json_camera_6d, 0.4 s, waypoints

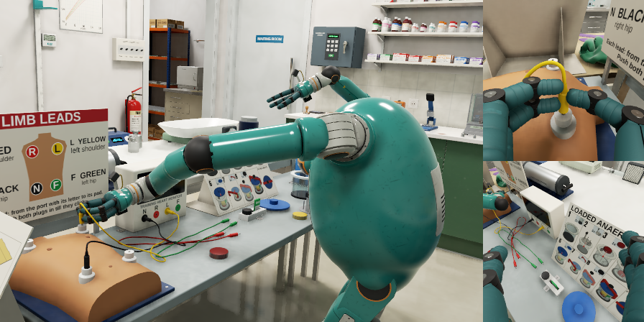R 130 -213 1664, -88 47 -4, -16 -22 96, 126, tips 0 -75 146, 12 74 147, -12 74 147. L -428 144 1176, -71 30 -64, -69 -14 71, 3, tips 0 11 130, 12 -8 130, -12 -10 132. Base. Camera 558, 6 -98 -21
{"right": {"position": [0.130, -0.213, 1.664], "rotation": [-0.443, -0.856, -0.268, -0.162, -0.218, 0.962], "gripper": 0.126, "thumb": [0.000, -0.075, 0.146], "index": [0.012, 0.074, 0.147], "middle": [-0.012, 0.074, 0.147]}, "left": {"position": [-0.428, 0.144, 1.176], "rotation": [-0.121, -0.944, -0.307, -0.691, -0.142, 0.708], "gripper": 0.003, "thumb": [0.000, 0.011, 0.130], "index": [0.012, -0.008, 0.130], "middle": [-0.012, -0.010, 0.132]}, "base": [0.000, 0.000, 0.000]}

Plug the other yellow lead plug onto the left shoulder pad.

{"right": {"position": [0.128, -0.212, 1.664], "rotation": [-0.444, -0.855, -0.269, -0.162, -0.218, 0.962], "gripper": 0.126, "thumb": [0.000, -0.075, 0.146], "index": [0.012, 0.074, 0.147], "middle": [-0.012, 0.074, 0.147]}, "left": {"position": [-0.429, 0.158, 1.179], "rotation": [-0.129, -0.943, -0.308, -0.689, -0.138, 0.712], "gripper": 0.000, "thumb": [0.000, -0.004, 0.119], "index": [0.012, 0.003, 0.123], "middle": [-0.012, 0.005, 0.123]}, "base": [0.000, 0.000, 0.000]}
